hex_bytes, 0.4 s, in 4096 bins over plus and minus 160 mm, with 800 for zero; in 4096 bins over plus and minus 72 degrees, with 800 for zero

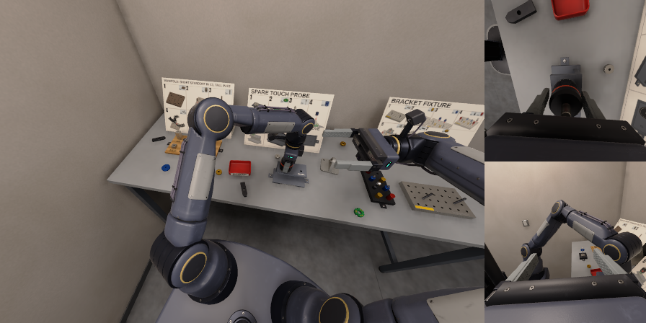R 240 306 299, -99 7 9, 9 5 99, 110. L 194 556 445, 0 100 0, 30 0 95, 62. Base. Camera 666, 0 77 64, 100 0 0

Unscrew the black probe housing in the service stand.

8018018048008008000007F48088018017FFDBB6FC800800800
